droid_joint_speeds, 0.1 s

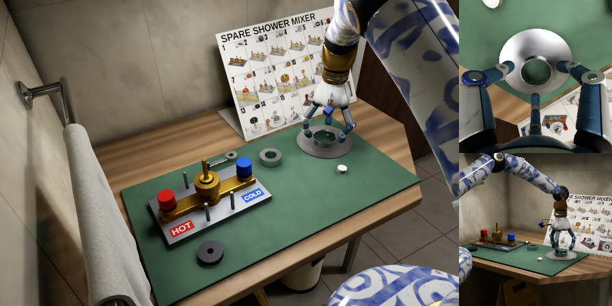R joints 9 56 -27 73 27 57 -52, 584 -239 48, 1 0 -100, 98 19 1, 77, tips 0 -47 146, 40 23 146, -40 23 146. Torso joints 526. Camera 76 300 566, 69 -34 -64, -48 -87 -6

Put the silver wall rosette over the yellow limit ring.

[0.03, 0.10, 0.04, -0.02, 0.03, -0.08, -0.02, 0.46, 0.000, 0.000, 0.000, 0.000, 0.000, 0.000, 0.000, 0.000, 0.000, 0.001]
